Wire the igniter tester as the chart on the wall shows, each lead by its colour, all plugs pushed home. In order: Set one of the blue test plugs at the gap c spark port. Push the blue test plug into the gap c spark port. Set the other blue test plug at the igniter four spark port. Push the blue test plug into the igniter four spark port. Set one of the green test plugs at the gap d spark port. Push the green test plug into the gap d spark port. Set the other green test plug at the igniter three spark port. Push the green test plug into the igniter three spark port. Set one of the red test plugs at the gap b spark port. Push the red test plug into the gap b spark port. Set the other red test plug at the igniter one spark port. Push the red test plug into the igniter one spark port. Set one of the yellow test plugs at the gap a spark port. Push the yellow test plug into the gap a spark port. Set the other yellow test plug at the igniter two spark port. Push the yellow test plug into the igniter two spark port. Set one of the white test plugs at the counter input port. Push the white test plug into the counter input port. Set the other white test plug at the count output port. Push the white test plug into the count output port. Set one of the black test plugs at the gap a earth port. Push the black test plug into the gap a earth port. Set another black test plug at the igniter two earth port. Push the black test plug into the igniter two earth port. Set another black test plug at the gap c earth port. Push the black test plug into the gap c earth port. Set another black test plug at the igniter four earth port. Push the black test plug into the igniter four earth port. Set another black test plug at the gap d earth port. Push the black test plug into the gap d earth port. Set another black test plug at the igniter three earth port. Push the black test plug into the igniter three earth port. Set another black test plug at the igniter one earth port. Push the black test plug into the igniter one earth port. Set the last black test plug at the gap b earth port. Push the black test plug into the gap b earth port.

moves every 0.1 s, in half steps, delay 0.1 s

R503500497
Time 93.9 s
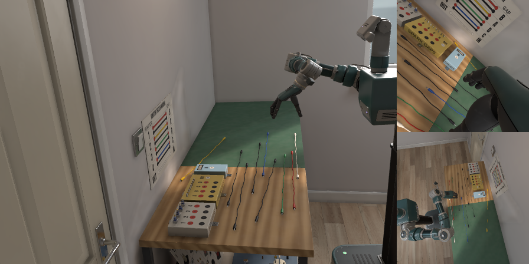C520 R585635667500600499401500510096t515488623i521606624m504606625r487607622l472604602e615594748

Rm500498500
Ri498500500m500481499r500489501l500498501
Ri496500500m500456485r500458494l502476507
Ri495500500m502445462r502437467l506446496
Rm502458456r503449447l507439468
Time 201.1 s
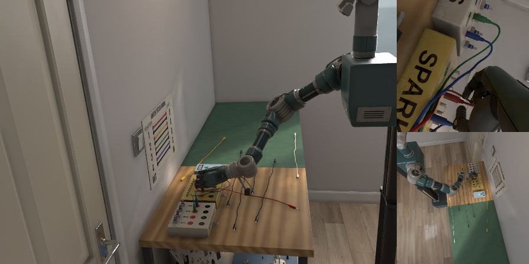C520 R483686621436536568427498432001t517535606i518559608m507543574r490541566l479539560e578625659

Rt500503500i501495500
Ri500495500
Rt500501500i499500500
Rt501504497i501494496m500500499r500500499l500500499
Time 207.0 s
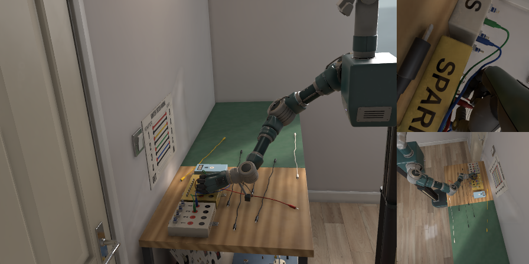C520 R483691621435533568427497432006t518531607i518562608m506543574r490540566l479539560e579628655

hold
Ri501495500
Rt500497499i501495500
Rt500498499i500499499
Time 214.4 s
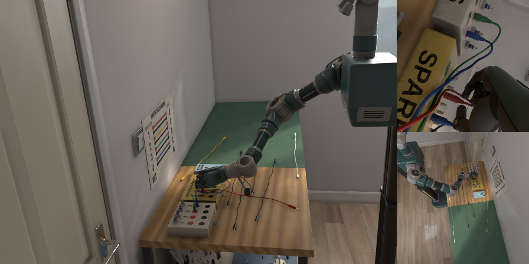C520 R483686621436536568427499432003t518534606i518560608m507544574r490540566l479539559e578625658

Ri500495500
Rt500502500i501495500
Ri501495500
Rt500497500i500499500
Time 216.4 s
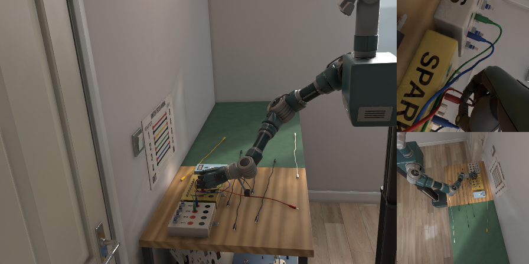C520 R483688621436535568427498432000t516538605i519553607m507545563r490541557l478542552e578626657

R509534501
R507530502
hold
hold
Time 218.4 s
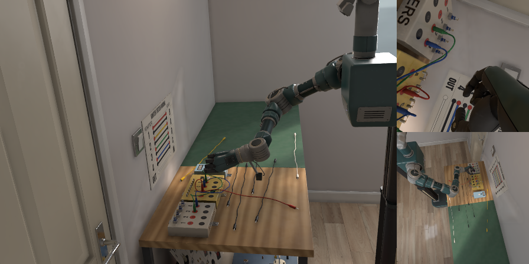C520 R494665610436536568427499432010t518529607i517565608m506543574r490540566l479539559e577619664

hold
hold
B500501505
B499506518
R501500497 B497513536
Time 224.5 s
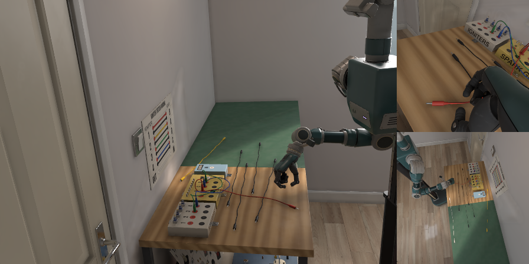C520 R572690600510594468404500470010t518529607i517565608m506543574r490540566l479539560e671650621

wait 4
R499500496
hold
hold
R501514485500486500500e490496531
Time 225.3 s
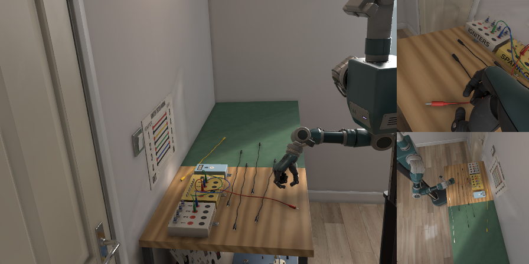C520 R572690600510594468405500470010t518529607i517565608m506543574r490540566l479539560e671650622

R502528471500472500500e477494560
R501536470500464500500e465498562
R500536470500462500500
R500538470500462500500
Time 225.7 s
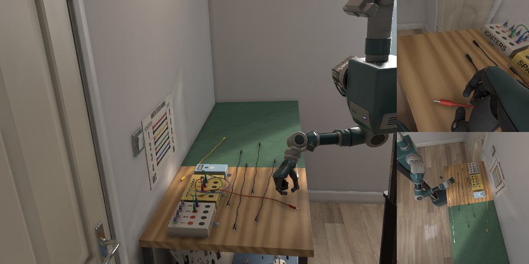C520 R572697595518594471414500449010t518529607i517565608m506543574r490540566l479539560e665650632

R502540471500464500500
R502538478500476500500
R503534484500490500500
R502528489
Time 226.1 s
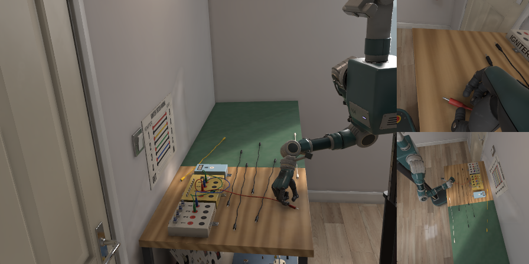C520 R573706590523594475425501434010t518529607i517565608m506543574r490540566l479539560e658652635

R502522493
R500510496501500502500
hold
R502502499
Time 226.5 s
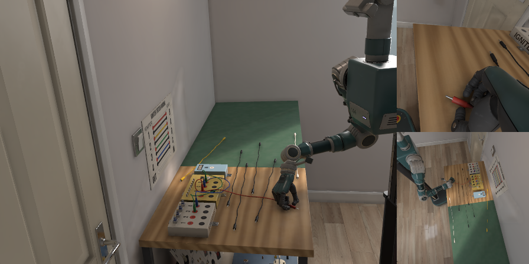C520 R573708590522594475425500434009t518530606i517565608m506543574r490540566l479539560e658652634

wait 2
Rt499500500
Rt499502500i500497500
Rt500504500i501495500
hold
Rt500503500i501495500
Ri500495500
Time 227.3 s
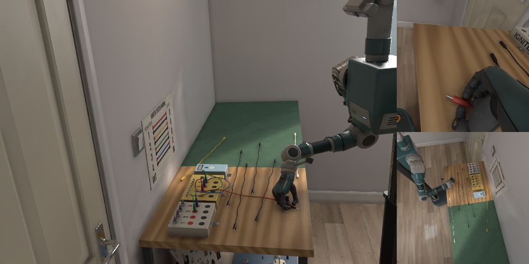C520 R573708590522594475425500434004t518533606i518561608m506543574r490540566l479539560e658652634

Rt499502500i500495500
Rt499502500i500495500
Rt500499500i500499500
Rt500502498i500498498m500500499r500500499l500500499
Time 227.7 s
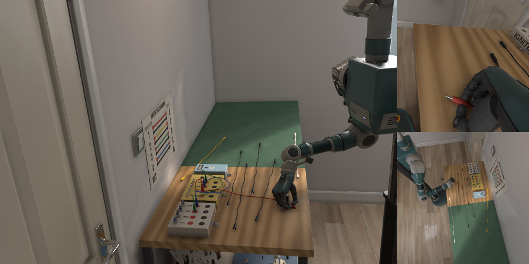C520 R573708590522594475425500434001t518534606i518556608m506543574r490540566l479539560e658652634

Rt501504497i501496497m500500497r500500497l500500497
Rt501505497l501500497
Rt500504499i501495499m500500497r500500497
Rt500502500i501497499m500500497r500500497l501501498
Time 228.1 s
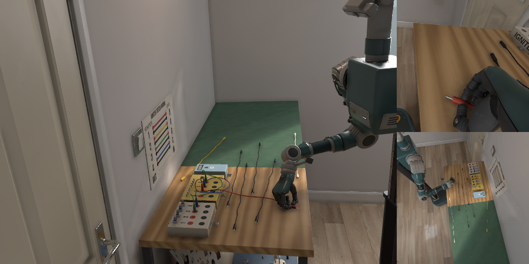C520 R573708590522594475425500434000t518535605i519556607m507543571r490540563l479539557e658652634

Rt500501500i500498499m500500497l500500498
Ri500498499m500500497r500501497l500500498
Rt500502499m500500497l500501498
R499494498m500501498
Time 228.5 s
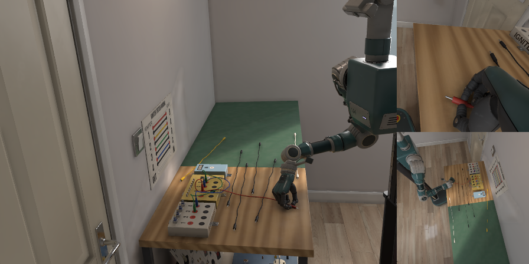C520 R573708590522594475425500434000t518535606i519556608m507544567r490541559l479540554e658652634

R499484496i500497499r499501499
R497470497t500503499i501496498
R494462496m500500499
R488452492506500504500r500501499
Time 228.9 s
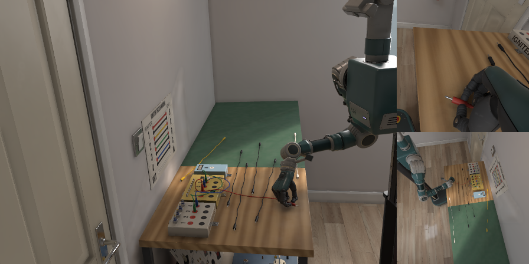C520 R572702590522594475425500434000t518535606i519556608m507544566r490541559l479541553e658652635

R481446488510500509500
R470440481514500514500
R457440476518498515500e464516488
R443440468522498519500e447526477
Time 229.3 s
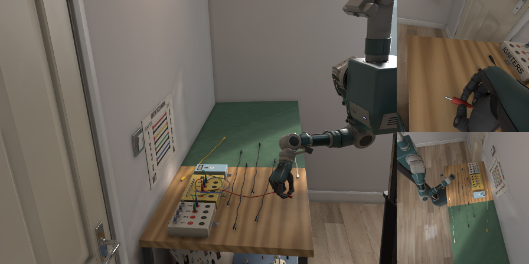C520 R564689586512598486425500434000t518535606i519556608m507544565r490542558l479541553e653654635

R433446463525498523500e434528471
R427454459528500524500
R425462460529500526500
R427470459529498526500
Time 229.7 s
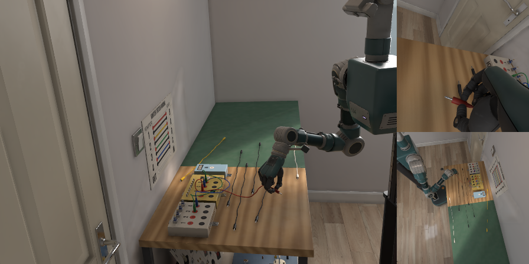C520 R548681580495600506425501434000t518535606i519556608m507544565r490542558l479541553e638659628

R430476462529498526500t501504499l500500499
R430480462528500528500
R431482464528500528500
R431484464527498526500e433500480
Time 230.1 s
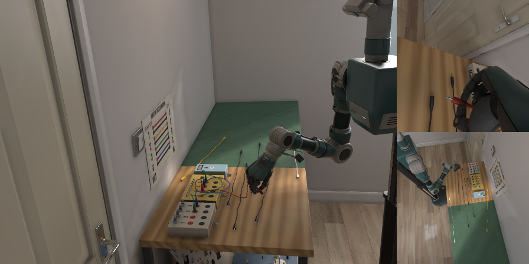C520 R532676573477594526425500433000t518535606i519556608m507544565r490542558l478541552e625662620

R432486466529498526500t501505498i501495498m500500499r500500499e429494488
R431488468529498527500m500501498r500501499l500500499e430492490
R430490466528498528500i500495498r500501498e429488492
R428492467527498526500i500495497l500501499e431486487
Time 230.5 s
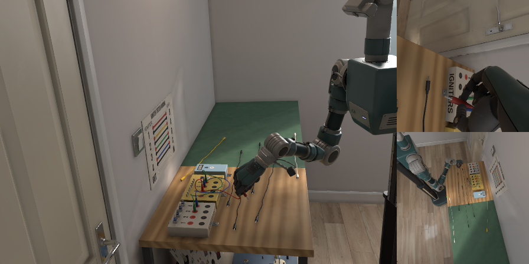C520 R516674567460580544426501433000t518535606i519555608m507545563r490543557l478541552e610660617

R427492470527500526500i500496498e431480487
R425494470527498526500t501505497i501495497e429476488
R421496476528498528500t500506497i501494497e435478481
R414500481528498528500t500507496e445480472
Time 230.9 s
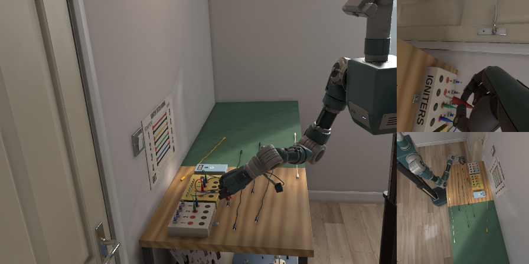C520 R501672563449564557426501433000t518535606i519555608m507545563r490543556l478542551e595656614

R413502483525498527500t501508496i502493496e449478466
R412504488522498526500m500500499
R414508494520500525500i501492496
R422514497517500522500
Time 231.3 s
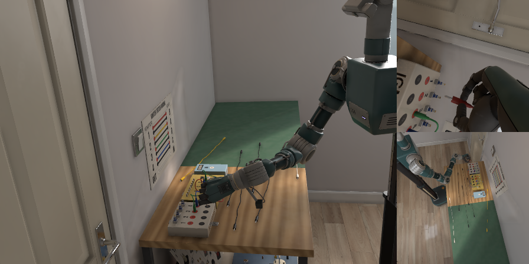C520 R480672562438540567426499433000t518535606i519555608m507545562r490543556l478542551e585651607

R435522498514498516500
R458530501511498511500
R477536500505500507500
R493532498t500507497i501494496
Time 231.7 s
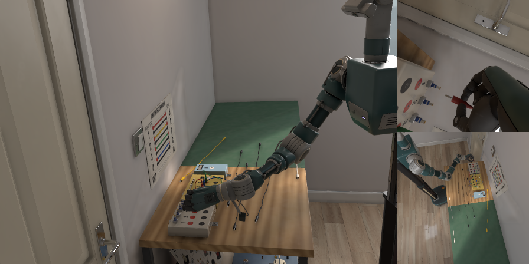C520 R471677562435532569426498432000t519535606i519555608m507545562r490543556l478542551e580648601

R499524498t500504498i501496498
R502512499t500503499m500500501
Rm500499502r500500501l501499501
Rr500499501
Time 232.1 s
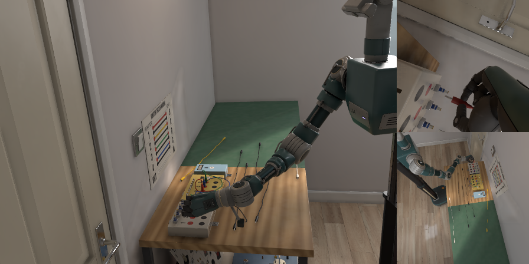C520 R471681562435532569426497432000t518535606i519555608m507545564r490543557l478541552e580648600

hold
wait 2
R504498499
R504498500
hold
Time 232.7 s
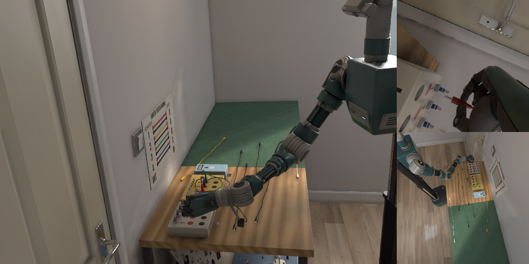C520 R471681563435532569426497432000t518535606i519555608m507544564r490542557l478541552e580648600

hold
hold
R502510495503498501500
R504520494
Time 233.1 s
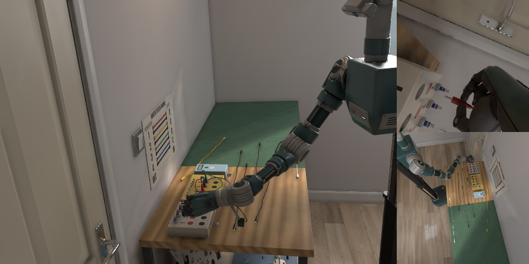C520 R471681562435531569427498432000t518535606i519555608m507544564r490542557l478541552e580648600

R504526494
R503524497
R502520499
R502516499
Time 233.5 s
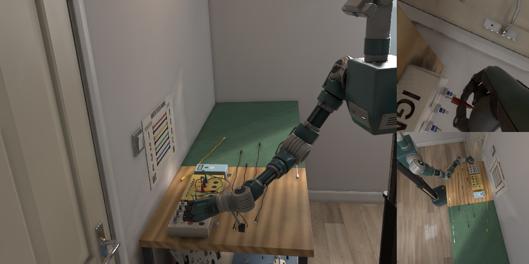C520 R471687562434531569427498432000t518535606i519555608m507544564r490542557l478541552e580648598

R502512499
R501508497
hold
R504500499
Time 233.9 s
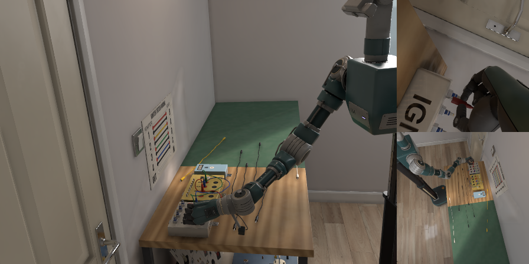C520 R471689562434531569427498432000t518535606i519555608m507544564r490542557l478541552e580647597

R504500499
hold
Rt501505498m500500501r500500501l500500501
Rt501508496i501493496
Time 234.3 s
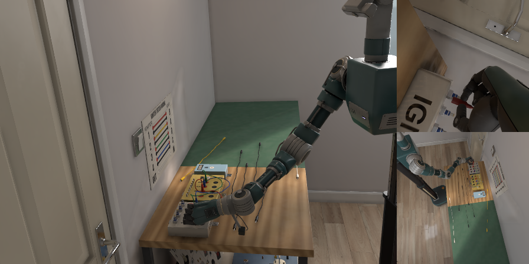C520 R471689562434531569427498432000t518535606i519555608m507544564r490542557l478541552e580647597

Rt501509495i501492495m500501500r500501500l500501500
R502502499m500501499r500501498l500501499
R502506499m500501498
R502508499t502509496l500500499
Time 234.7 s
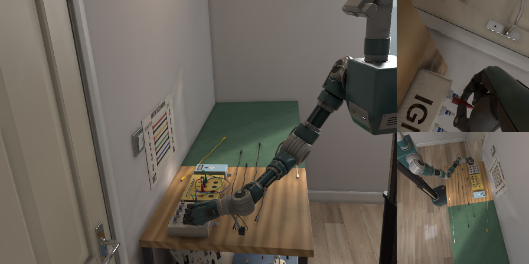C520 R471689562434531569427498432000t518535606i519555608m507545564r490543557l478542552e580647597

R502510499t502511495i502490494
R502510499t503513494i503488493
R504510499t503514492i503487492
Rt503516491i503485490
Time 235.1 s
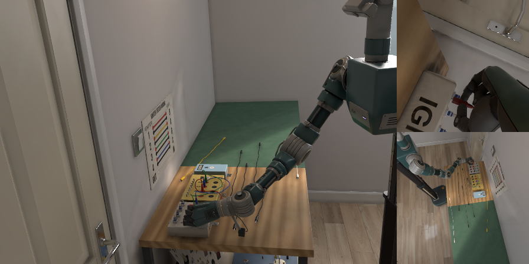C520 R471690562434530569427498432000t517535606i519555608m507545563r490543556l478542551e579647596

Rt504518490i504484489
Rt504519489i504483488
hold
Rt503514492i503487492
R502500499t501505498i501495498
